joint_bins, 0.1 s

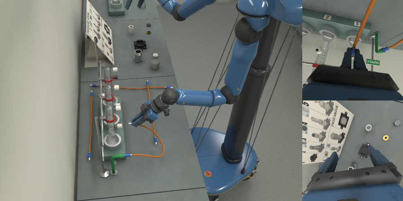R joints 52 36 83 13 -101 -170, 491 -666 1083, 37 -10 -93, -80 -54 -25, 94. L joints 10 -3 112 8 -64 -10, 567 274 988, 72 0 -70, 0 100 0, 13. Torso joints 772. Base. Camera 643 1377 2213, -10 -71 -70, -99 12 1

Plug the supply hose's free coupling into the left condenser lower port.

128 128 128 128 128 128 255 128 132 127 126 121 129 1 128 128 128 128
